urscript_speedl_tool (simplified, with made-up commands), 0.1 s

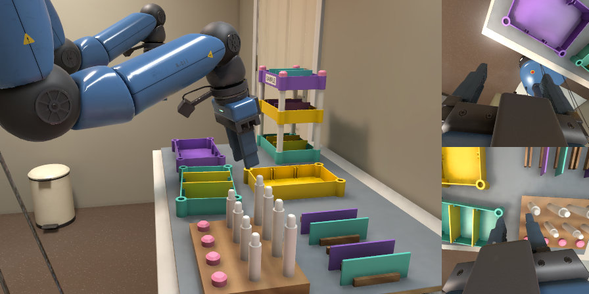R 48 233 696, 23 97 11, 41 1 -91, 36. L -197 177 1137, 0 100 0, 46 0 -89, 94. Base. Camera 394, 0 29 96, 100 0 0

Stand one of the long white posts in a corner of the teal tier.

right: speedl(in_tool([0.011, 0.101, 0.012, 0.03, 0.05, -0.10]), a=5)
right: rq_move(158)
left: speedl(in_tool([0.000, 0.000, 0.000, 0.00, 0.00, 0.00]), a=5)
left: rq_move(0)
set_base([0.000, 0.000, 0.00])
